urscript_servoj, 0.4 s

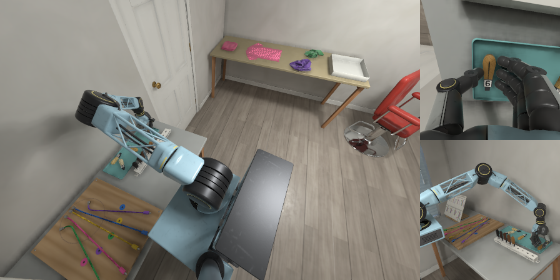R joints -2 74 -40 76 -125 -50 26, 795 -282 12, -1 1 -100, -18 98 1, 26, tips 0 -25 176, 30 23 178, 0 24 178, -30 23 178. Torso joints 698. Base. Camera -25 140 968, 28 -50 -82, -87 -49 0
servoj([-0.0309, 1.2977, -0.6953, 1.3279, -2.1875, -0.8730, 0.4612])
rq_move(211)
set_thumb([0.000, -0.025, 0.176])
set_index([0.030, 0.023, 0.178])
set_middle([0.000, 0.024, 0.178])
set_ring([-0.030, 0.023, 0.178])
set_torso([0.698])
set_base([0.000, 0.000, 0.0000])

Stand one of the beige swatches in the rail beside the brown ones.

servoj([-0.0331, 1.2995, -0.6946, 1.3285, -2.1861, -0.8713, 0.4622])
rq_move(224)
set_thumb([0.000, -0.022, 0.175])
set_index([0.030, 0.021, 0.177])
set_middle([0.000, 0.022, 0.178])
set_ring([-0.030, 0.022, 0.177])
set_base([0.000, 0.000, 0.0003])
